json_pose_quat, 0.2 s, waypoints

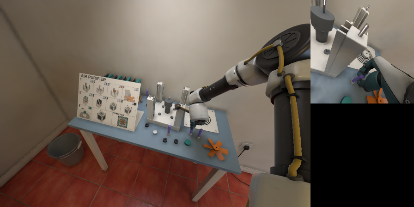R 443 -444 80, 0 0 -100, 54 -84 0, 6, tips 15 35 124, 24 56 126, 6 57 125, -9 41 57, -21 40 52. Base. Head -24 34. Camera 122 -41 618, 70 -33 -63, -40 -91 4
{"arm": {"position": [0.443, -0.444, 0.080], "rotation": [0.001, -0.960, -0.281, 0.001], "gripper": 0.006, "thumb": [0.015, 0.035, 0.124], "index": [0.024, 0.056, 0.126], "middle": [0.006, 0.057, 0.125], "ring": [-0.009, 0.041, 0.057], "little": [-0.021, 0.040, 0.052]}, "base": [0.000, 0.000, 0.000], "head": [-0.416, 0.594]}

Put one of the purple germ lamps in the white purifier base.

{"arm": {"position": [0.443, -0.445, 0.096], "rotation": [0.001, -0.961, -0.276, 0.001], "gripper": 0.000, "thumb": [0.016, 0.046, 0.121], "index": [0.022, 0.048, 0.123], "middle": [0.006, 0.051, 0.123], "ring": [-0.010, 0.042, 0.057]}}
